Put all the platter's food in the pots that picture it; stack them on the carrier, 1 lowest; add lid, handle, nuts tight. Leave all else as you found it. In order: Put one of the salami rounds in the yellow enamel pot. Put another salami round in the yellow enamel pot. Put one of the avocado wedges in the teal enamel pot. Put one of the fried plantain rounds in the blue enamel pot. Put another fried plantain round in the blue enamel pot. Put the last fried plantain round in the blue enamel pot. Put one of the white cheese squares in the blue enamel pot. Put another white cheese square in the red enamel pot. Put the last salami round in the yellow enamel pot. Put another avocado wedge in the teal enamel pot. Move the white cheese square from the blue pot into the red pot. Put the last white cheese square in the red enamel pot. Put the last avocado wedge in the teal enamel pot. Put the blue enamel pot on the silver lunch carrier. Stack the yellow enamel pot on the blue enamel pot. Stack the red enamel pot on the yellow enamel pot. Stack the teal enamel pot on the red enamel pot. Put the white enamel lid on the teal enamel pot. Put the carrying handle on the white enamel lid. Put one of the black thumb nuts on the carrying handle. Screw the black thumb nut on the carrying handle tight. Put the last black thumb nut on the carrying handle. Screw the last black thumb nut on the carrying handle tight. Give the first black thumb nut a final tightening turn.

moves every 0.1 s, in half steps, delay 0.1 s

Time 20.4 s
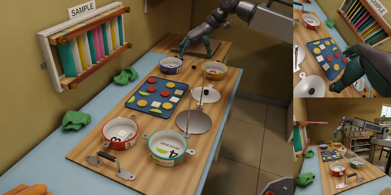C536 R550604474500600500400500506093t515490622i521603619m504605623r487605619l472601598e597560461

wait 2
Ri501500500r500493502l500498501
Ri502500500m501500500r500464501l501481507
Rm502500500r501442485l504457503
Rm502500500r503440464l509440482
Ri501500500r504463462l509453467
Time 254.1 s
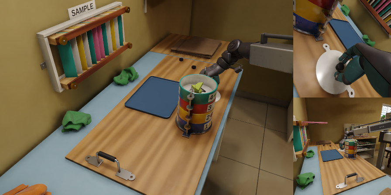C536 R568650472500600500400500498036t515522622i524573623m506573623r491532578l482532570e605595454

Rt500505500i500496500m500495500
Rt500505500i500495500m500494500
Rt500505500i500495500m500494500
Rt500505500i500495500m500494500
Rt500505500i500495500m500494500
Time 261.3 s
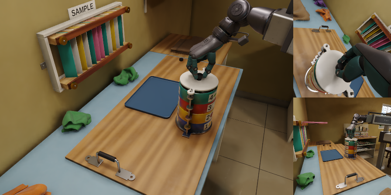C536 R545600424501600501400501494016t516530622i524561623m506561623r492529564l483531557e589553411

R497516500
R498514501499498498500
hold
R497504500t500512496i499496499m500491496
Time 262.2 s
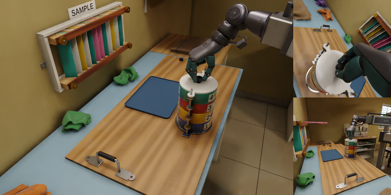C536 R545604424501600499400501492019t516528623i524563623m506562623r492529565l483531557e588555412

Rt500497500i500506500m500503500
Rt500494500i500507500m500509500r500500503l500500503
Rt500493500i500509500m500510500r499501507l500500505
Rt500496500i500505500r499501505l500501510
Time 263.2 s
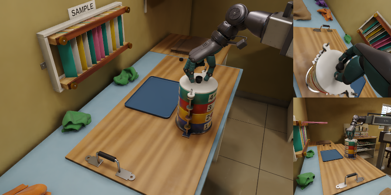C536 R545604424501600499400501492037t515521623i524573623m506573623r492531577l482532567e588555412

Rl500501504
hold
Rl500500503
R497496500t500504500i500497500m500497500
R497472500t500506499m500497499r500499499
R496448498500502500500t500511497i499495499m500495498r500499497l501500498
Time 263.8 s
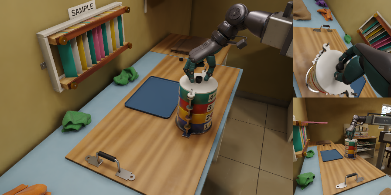C536 R545603424501600499400501492033t516523623i524571623m506572623r492532578l482532570e588553412

R488446492499514498500t499501500i500499500m500499500r500499500l500500501
R476462484497528497500i500501500l500500501
R458480473496536498500r500500501
R444494463496538498500t500498500
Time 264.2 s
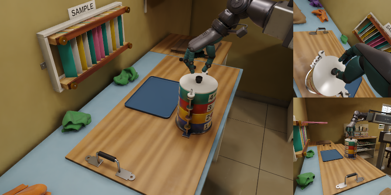C536 R542593422502600498400502506028t515526622i524570623m506570623r492531578l482532570e585546406

R441500459497538497500
R441500459497538497500
R441502459499540498500
R441504459497540500500
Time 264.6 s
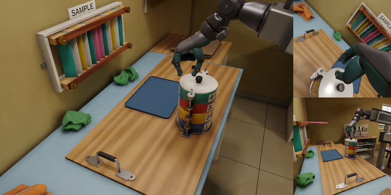C536 R530592413503600494406505535030t515525622i524570623m506570623r492531579l482532570e573545393

R442508460496538498500
R443512462496538498500
R444516463496538498500
R444518463497538497500
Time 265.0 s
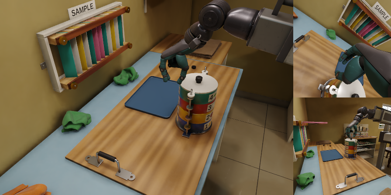C536 R517595404502600491420508560030t515525622i524570623m506570623r492531579l482532570e561547383

R446522465497538497500
R447528464496538498500
R449532465496538498500
R450534467496538498500
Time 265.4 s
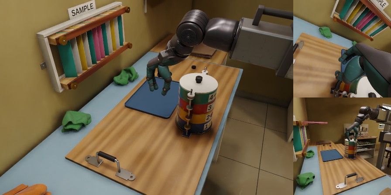C536 R506600396501599488441511580030t515525622i524570623m506570623r492531579l482532570e546551373

R451538468497538497500
R453540467497538497500
R453540467496538498500
R453538467496538498500
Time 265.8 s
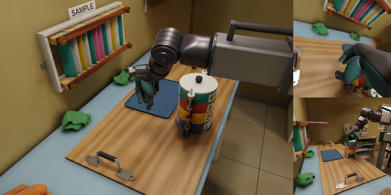C536 R497607390500599486463513592030t515525622i524570623m506570623r492531579l482532570e535555367

R453540467496538498500
R451540468497538497500
R451540468497538497500
R451540468495538497500
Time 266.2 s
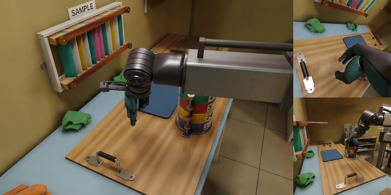C536 R485617382497599483494516598030t515525622i524570623m506570623r492531579l482532570e515564358

R453540467495538497500
R453540467496538498500
R453540467496538498500
R454538468496536498500
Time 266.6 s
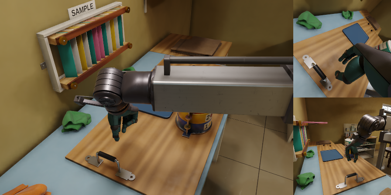C536 R475625374493598482523519595030t515525622i524570623m506570623r492531579l482532570e498571353

R461534473497532497500
R470526481497524497500
R482512489499512498500
hold
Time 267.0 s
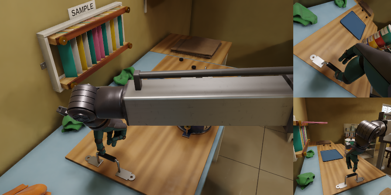C536 R467632369491598482543520588030t515525622i524570623m506570623r492531579l482532570e488576350

hold
R501500502498500501500
hold
hold
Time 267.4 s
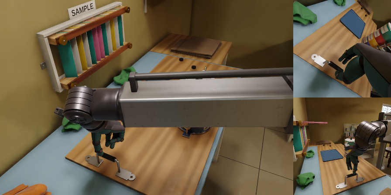C536 R467632368491598481544521588030t515525622i524570623m506570623r492531579l482532570e488576350

R498508501
R500520503500502500500
R501530502
R500534500
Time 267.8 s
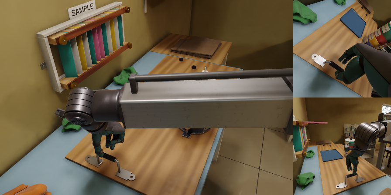C536 R467635369490598482544521587030t515525622i524570623m506570623r492531579l482532570e488579350

R500530500
R498522501
R500512503
R501504502
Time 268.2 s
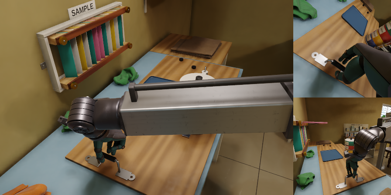C536 R467641369490598481544521587030t515525622i524570623m506570623r492531579l482532570e488583350

hold
Rt500504500i500497500m500496500
Rt500505500i500496500m500495500
Rt500505500i500496500m500495500
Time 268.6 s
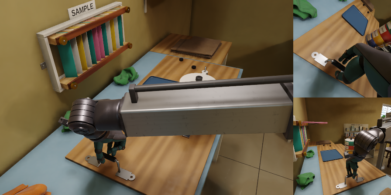C536 R467641369490598482544521587026t515527622i524569623m506568623r492531579l482532570e488583350

Rt500505500i500495500m500495500
Rt500504500i500495500m500495500
Rt500504500i500495499m500495500
Rt500504500i500495499m500495500
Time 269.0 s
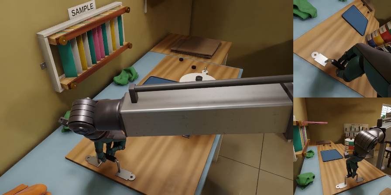C536 R467641369490598481544521587016t515532622i524563623m506562623r492531579l482532570e488583350

Rt500499500m500499500
Rt501505498i499500500m500497498r500500499l501500500
Rt501512495i499498499m500495497r500499496l501500497
Rt502517494i499495499m500492497l502499496
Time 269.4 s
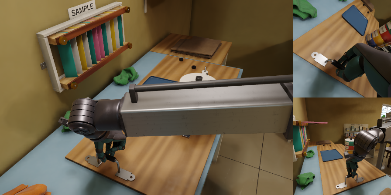C536 R467641369490598481544521587012t515533622i523561622m506561623r492531577l482532570e488583350

Rt501515495m500492497r500499496l502499496
Rt501513495r500499496l502499496
Ri499494498m499491496r500499496l501499496
Rr500499496l501499496
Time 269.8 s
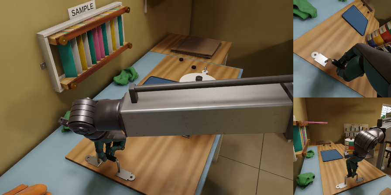C536 R467641369490598482544521587011t515534621i523561623m506560623r492530573l484530564e488583350

Rr500499496l501500496
Rr500499496
Rr500499496l500500498
Rr500499496l500500498
R501498502
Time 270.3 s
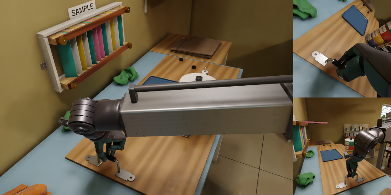C536 R467641369490598482544521587011t515534621i523561622m506560623r492528567l484530558e488583350

hold
Rr500500497l500501499
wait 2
R500480500
R501460502
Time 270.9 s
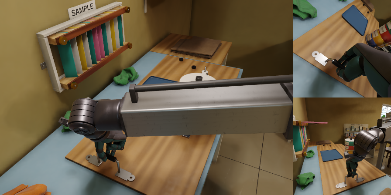C536 R467639369490598482544521587011t515534621i523561622m506560623r492528565l483531556e488582350

R504452505500496500500r499501498
R512450511500492500500
R527444522500482500500
R542438533500472500500
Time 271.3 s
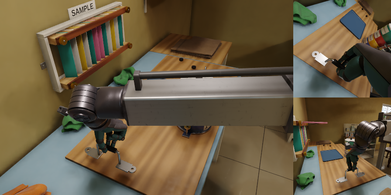C536 R470629371492598481538521590011t515534621i523561622m506560623r492528564l483531556e492572352

R554434541500466500500
R558432542500464500500
R557430541500464500500
R555430542500464500500
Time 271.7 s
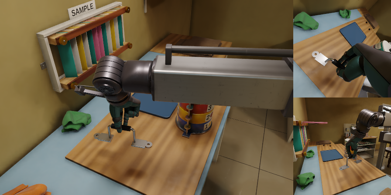C536 R482614379497598479513521597011t515534621i523561622m506560623r492528564l483531556e509560359

R555432542502464499500
R555432542502464499500
R555432542500464500500
R555432542500464500500
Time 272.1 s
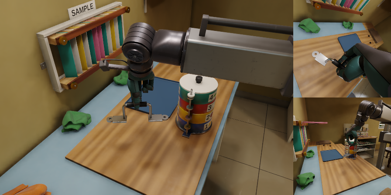C536 R495599388502598480486521597011t515534621i523561622m506560623r492528564l483531556e525547367

R557434541499464498500
R557434541499464498500
R558438542500464500500
R559446544500464500500
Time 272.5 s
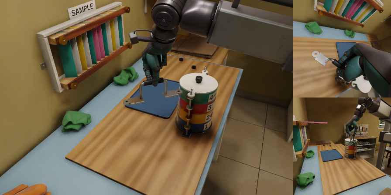C536 R508585397508598481460521589011t515534621i523561622m506560623r492528564l483531556e541536376

R563458548500464500500
R566466549500464500500
R570476550500464500500
R573484553502464499500
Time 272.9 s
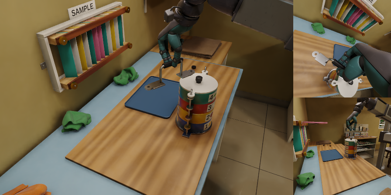C536 R523577408513598484438521575011t515535621i523561622m506560623r492528564l483531556e557530387

R574492555502464499500
R575498556499464498500
R577500555499464498500
R570506550502466499500
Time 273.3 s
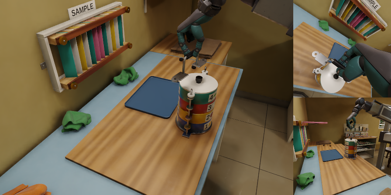C536 R539577420517598488420521556011t515535621i523561622m506560623r492528564l483531556e574529399

R543524531502474499500t500513496
R515540511500482500500
R501530502
R498510501
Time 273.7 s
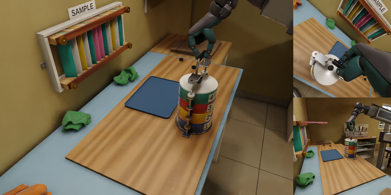C536 R546582424518598491412520544011t515534622i523561622m506560623r492528564l483531556e580533404

hold
hold
hold
hold
R496500498
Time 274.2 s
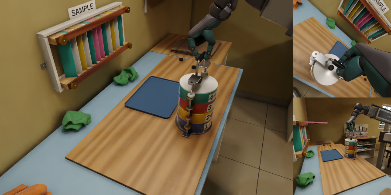C536 R546583425518598491413520544011t515534622i523561622m506560623r492528564l483531556e580534404

hold
hold
R497500500500498500500
hold
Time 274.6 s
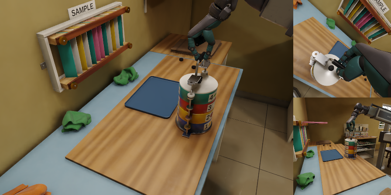C536 R545583424518598491413520544011t515534622i523561622m506560623r492528564l483531556e580535404

hold
R499512498499498498500
R500524497499494498500
R499518498
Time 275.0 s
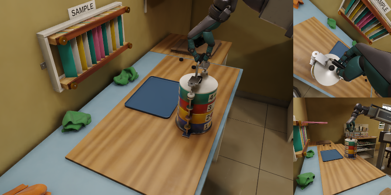C536 R545586424519598491411521541011t515534622i523561622m506560623r492528564l483531556e580537405

hold
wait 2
R499502498502500499500
R499502498503500500500
R497504497503500500500
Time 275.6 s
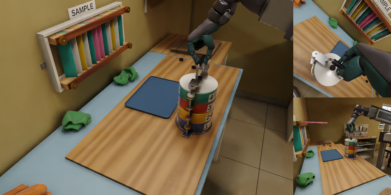C536 R545587424519598491411521541011t515534622i523561622m506560623r492528564l483531556e580538404

R497508497
R497512500502500499500
R498512501
R497512500
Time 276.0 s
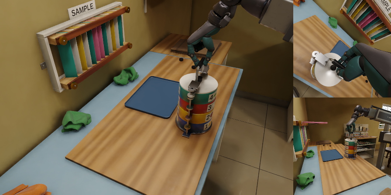C536 R545589424520598493411521541011t515534622i523561622m506560623r492528564l483531556e580540403

R497512500
R499508498
hold
hold
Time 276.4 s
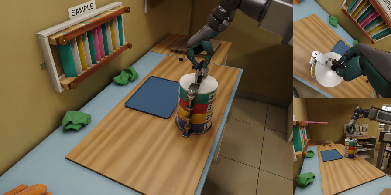C536 R545591424519598493411521541011t515534622i523561622m506560623r492528564l483531556e580541403

R498500501
hold
hold
R497508500
R498516501498500501500t499513495i500495499
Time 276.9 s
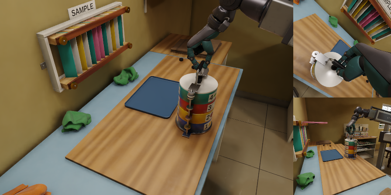C536 R545592424519598493411521541011t515534622i523561622m506560623r492528564l483531556e580542403

R498512501
Rt499510496i500496499m500494497
Rt500503499i499499500m500498499r500500499
Rt501500500i499500500m500501500r500499500
Rt500499500i500501500r499500500
Rm500501500r500501500
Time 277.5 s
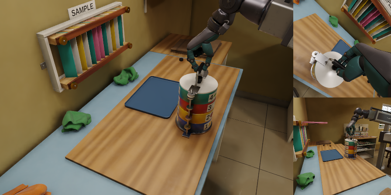C536 R545593424519598492411520541013t515533622i523562623m506561623r492528565l483531556e580543404

Rt500499500i500501500m500501500
Rt500497500i500503500m500503500r500500499
Rt500492500i500508500m500507500r500500503l500499503
Rt500493500i500508500m500507500r499501505l500500505
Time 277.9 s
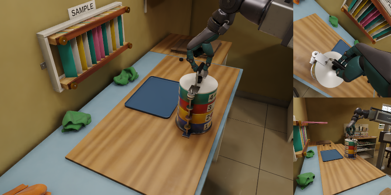C536 R545593424519598492411520541021t515529622i523566623m506565623r492528566l483531557e580543404

Rr500501506l499501510
Ri500501500l500501508
Rr500501503l500501504
Rr500501503l500501502
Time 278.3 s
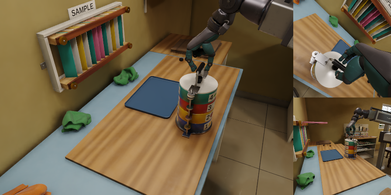C536 R545593424519598492411520541030t515525622i523570623m506570623r492530574l482532566e580543404

Rr499501503l500501502
Rr499501503l500501502
Rr500501503l500501502
hold
R497496500l500500503
R497476500
R490456501501500502500t500498500i500502500m500503500
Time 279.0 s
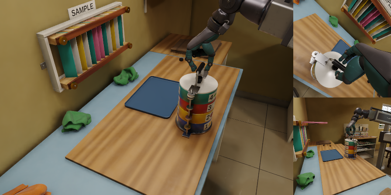C536 R545592424519598492411520541030t515525622i523570623m506570623r492531578l482532570e580541404

R460464508502498506500t500496500i500504500m500504500
R429482516504494510500
R422496517505494512500
R435500514505494512500
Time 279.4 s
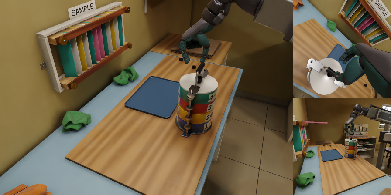C536 R535586426514599495409515539037t515521622i523574623m506574623r492532578l481532570e572538406

R463500509
hold
R497500500
hold
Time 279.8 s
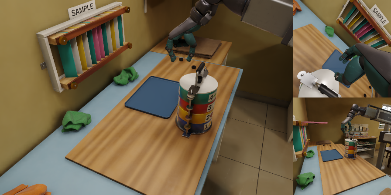C536 R529586428510599496408511538038t515521622i523574623m506574623r492532578l481532570e569538407

hold
B499497500
B497492500
B494486500
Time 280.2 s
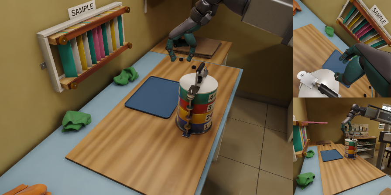C536 R529586429510599497408510538038t515521622i523574623m506574623r492532578l481532570e570538409

B492480499
B490474499
B488469500
B486464500
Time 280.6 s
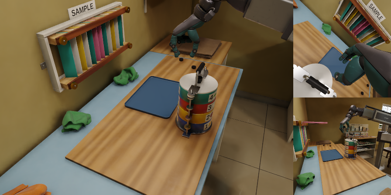C536 R534586440510599497408511538038t515521622i523574623m506574623r492532578l481532570e575538419

B485460499
B483456499
B481452499
B480449499
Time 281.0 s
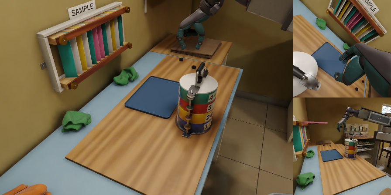C536 R543586458510599497408511538038t515521622i523574623m506574623r492532578l481532570e584538438

B479447499
B479445499
B478444499
B478444499
